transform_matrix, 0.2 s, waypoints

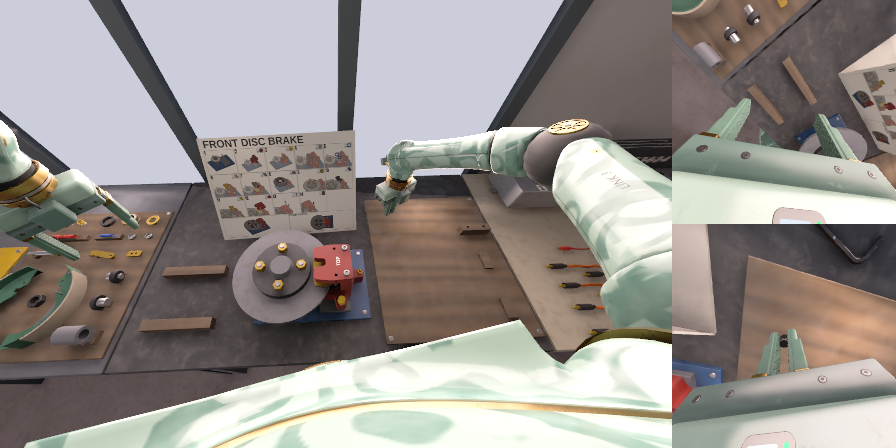R 533 -279 40, 0 0 -100, 32 -95 0, 12. L 430 368 246, 0 0 -100, 53 -85 0, 89. Base. Head -12 54. Camera 117 -15 601, 57 -12 -81, -21 -98 0
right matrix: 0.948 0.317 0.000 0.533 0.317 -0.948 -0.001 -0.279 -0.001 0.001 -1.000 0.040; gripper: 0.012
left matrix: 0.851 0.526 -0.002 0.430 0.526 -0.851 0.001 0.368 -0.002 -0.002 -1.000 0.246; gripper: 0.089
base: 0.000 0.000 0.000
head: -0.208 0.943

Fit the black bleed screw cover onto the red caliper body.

right matrix: 0.886 0.463 -0.009 0.486 0.463 -0.886 0.005 -0.242 -0.006 -0.008 -1.000 0.057; gripper: 0.000
left matrix: 0.851 0.526 -0.002 0.430 0.526 -0.851 0.001 0.368 -0.001 -0.002 -1.000 0.245
head: -0.195 0.944
